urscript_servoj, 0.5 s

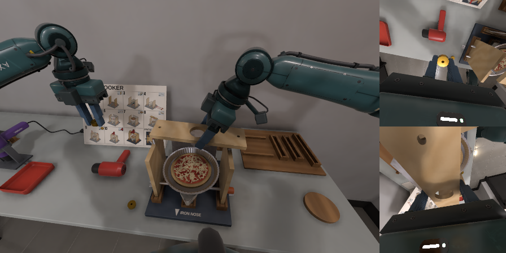R joints 99 29 -85 103 104 -72 -12, 430 11 1027, 3 43 -90, -100 6 0, 72. L joints 100 63 -81 101 -82 107 39, 437 331 1041, -1 0 -100, 0 -100 0, 25. Torso joints 356. Base. Camera 115 10 1297, 78 9 -61, 11 -99 0
servoj([1.7267, 0.5003, -1.4922, 1.7969, 1.8234, -1.2538, -0.2049]) # right
rq_move(89) # right
servoj([1.7402, 1.1054, -1.4111, 1.7667, -1.4279, 1.8673, 0.6877]) # left
rq_move(196) # left
set_torso([0.356])
set_base([0.000, 0.000, 0.0000])

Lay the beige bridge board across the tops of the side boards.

servoj([1.7296, 0.4675, -1.5131, 1.8068, 1.8348, -1.2331, -0.2347]) # right
rq_move(112) # right
servoj([1.7416, 1.1048, -1.4103, 1.7658, -1.4268, 1.8688, 0.6878]) # left
rq_move(214) # left
